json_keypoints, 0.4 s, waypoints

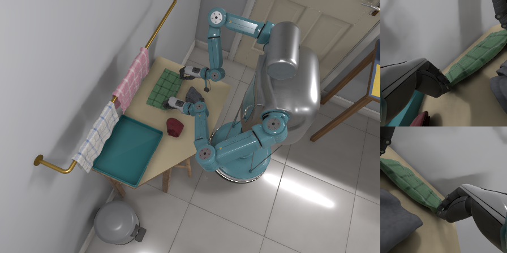R 497 -151 826, 43 -11 -90, 87 -22 44, 0, tips 16 41 124, 22 54 125, 4 53 124. L 549 48 826, 43 -11 -90, -87 22 -45, 0, tips 15 -40 124, 21 -53 126, 4 -54 125. Base. Camera 464 761 2213, -3 -41 -91, -99 -14 10
{"right": {"points": [445.5, -137.4, 933.5, 488.4, -148.9, 821.5, 505.7, -153.3, 830.4], "thumb": [15.8, 41.4, 124.0], "index": [22.0, 54.3, 125.4], "middle": [4.4, 52.7, 124.2]}, "left": {"points": [497.0, 61.1, 933.5, 540.1, 50.0, 821.6, 557.5, 45.6, 830.5], "thumb": [15.1, -39.7, 123.6], "index": [20.7, -52.7, 125.9], "middle": [4.3, -54.1, 124.7]}, "base": [0.0, 0.0, 0.000]}

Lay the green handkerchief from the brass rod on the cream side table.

{"right": {"points": [439.8, -135.5, 928.7, 482.0, -147.0, 816.5, 499.5, -151.4, 825.3], "thumb": [16.0, 49.9, 120.9], "index": [21.0, 46.6, 122.6], "middle": [4.5, 51.0, 123.3]}, "left": {"points": [491.9, 62.5, 929.0, 533.7, 51.2, 816.6, 551.2, 46.8, 825.4], "thumb": [16.5, -48.0, 121.4], "index": [20.1, -45.3, 122.8], "middle": [4.4, -52.6, 123.8]}}
